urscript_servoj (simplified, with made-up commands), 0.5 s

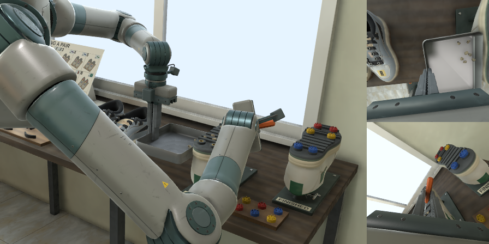R joints 44 27 -55 106 -129 35 -108, 673 69 221, 49 81 -31, 14 -43 -89, 16. L joints 75 55 -92 136 -107 86 -52, 417 246 132, 0 1 -100, 72 -70 -1, 2. Torso joints 761. Base. Camera 198 -1018 637, 23 91 -33, 97 -22 6
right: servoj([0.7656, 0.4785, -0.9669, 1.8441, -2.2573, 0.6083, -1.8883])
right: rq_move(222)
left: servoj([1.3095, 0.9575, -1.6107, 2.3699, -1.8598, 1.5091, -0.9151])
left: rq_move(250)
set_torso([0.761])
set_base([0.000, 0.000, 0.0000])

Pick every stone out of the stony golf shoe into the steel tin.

right: servoj([0.7248, 0.4382, -0.9503, 1.8908, -2.3553, 0.6581, -1.8298])
right: rq_move(255)
left: servoj([1.3107, 0.9598, -1.6100, 2.3721, -1.8640, 1.5052, -0.9280])
left: rq_move(255)
set_base([0.000, 0.000, 0.0004])
